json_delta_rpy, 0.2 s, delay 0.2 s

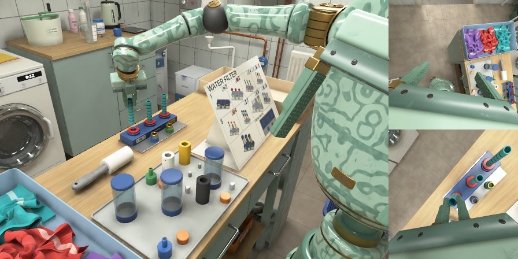R 487 -613 158, -4 -32 -95, -100 9 1, 18. L 466 176 443, 41 -7 -91, 13 -98 13, 110. Base. Camera 670 315 598, -37 -78 -51, -91 41 3

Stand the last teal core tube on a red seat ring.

{"right": {"position": {"x": 0.0, "y": 2.0, "z": -6.7}, "grip": 0.11}}
